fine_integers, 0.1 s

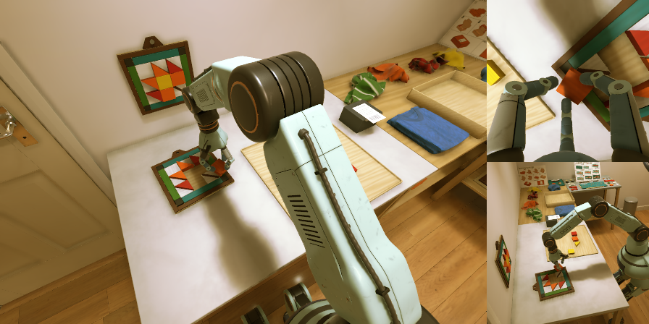R 518 38 72, -20 -9 -98, 87 45 -22, 42, tips 0 -25 145, 28 13 146, -28 13 146. Base. Camera 45 177 664, 58 -27 -77, -43 -90 0
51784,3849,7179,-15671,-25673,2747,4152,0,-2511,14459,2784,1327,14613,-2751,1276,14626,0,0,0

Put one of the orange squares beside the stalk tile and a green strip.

55181,7899,6937,-18307,-23534,2713,2664,0,-2541,14503,2123,1200,14425,-2063,1181,14432,-10,-7,0
